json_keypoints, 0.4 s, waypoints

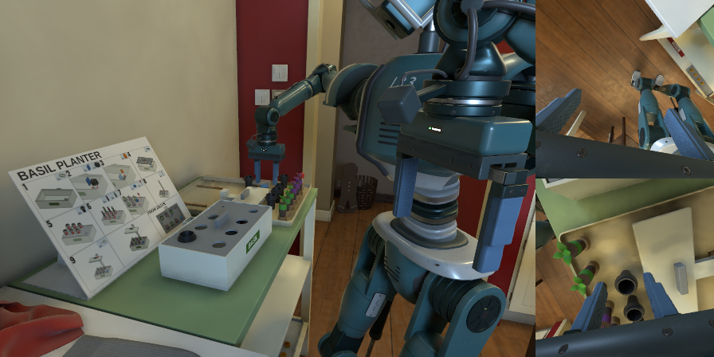R 255 -403 121, 0 0 -100, 83 -56 0, 49. L 253 330 293, 0 -1 -100, 0 -100 1, 110. Base. Camera 507 589 447, -24 -92 -30, -97 25 0
{"right": {"points": [254.1, -402.8, 240.7, 226.1, -383.5, 120.6, 283.1, -421.7, 120.8]}, "left": {"points": [252.8, 330.8, 413.2, 252.7, 264.6, 293.8, 252.6, 394.6, 292.5]}, "base": [0.0, 0.0, 0.000]}

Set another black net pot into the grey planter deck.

{"right": {"points": [231.3, -428.6, 205.1, 202.9, -408.7, 85.2, 259.6, -447.3, 85.0]}, "left": {"points": [252.8, 328.5, 412.7, 252.7, 263.6, 292.7, 252.7, 393.6, 292.8]}, "base": [0.1, 0.2, 0.000]}
